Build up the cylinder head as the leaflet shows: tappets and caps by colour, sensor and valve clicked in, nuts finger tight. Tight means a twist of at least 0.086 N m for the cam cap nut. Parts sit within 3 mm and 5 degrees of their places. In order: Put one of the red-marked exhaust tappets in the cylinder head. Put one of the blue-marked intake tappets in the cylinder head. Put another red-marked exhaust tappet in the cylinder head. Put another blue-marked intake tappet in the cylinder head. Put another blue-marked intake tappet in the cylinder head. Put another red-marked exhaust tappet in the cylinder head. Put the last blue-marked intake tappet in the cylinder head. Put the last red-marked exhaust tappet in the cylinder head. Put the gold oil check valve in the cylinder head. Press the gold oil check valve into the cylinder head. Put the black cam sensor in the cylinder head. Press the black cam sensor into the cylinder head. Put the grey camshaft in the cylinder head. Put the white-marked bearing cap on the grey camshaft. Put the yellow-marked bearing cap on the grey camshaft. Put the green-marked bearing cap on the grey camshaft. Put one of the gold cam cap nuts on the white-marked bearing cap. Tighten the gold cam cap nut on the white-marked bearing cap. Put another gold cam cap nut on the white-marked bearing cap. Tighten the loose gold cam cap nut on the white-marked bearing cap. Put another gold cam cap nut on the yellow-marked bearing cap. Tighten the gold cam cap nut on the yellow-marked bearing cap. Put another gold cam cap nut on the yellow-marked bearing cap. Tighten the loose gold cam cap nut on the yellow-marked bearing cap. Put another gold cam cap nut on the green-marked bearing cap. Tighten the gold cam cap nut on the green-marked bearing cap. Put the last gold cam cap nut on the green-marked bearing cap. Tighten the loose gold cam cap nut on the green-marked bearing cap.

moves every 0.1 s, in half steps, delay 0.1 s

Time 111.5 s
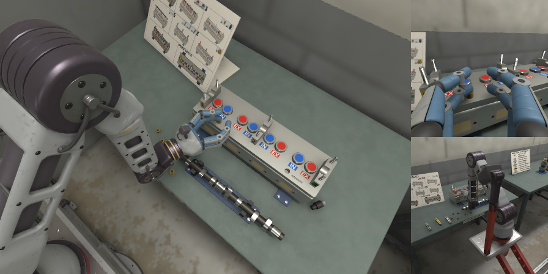C565 R504649337584501554554499416027t519478647i518521647m482522646r482480646e450554301

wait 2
R500512500
R500500500r500497501
R500490500
R500480500
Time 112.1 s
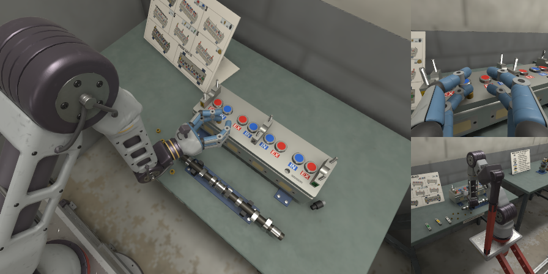C565 R504648337584503554554498416027t519478647i518521647m482522646r482479647e449553300

R500470500500500497500
R501462498505500497500t500499500i500502500m500502501r500499500
R508444494510500501500t500495500i500505500m500505500r500496499
R518428484514502509500t500492500i500508500m500508500r500493499
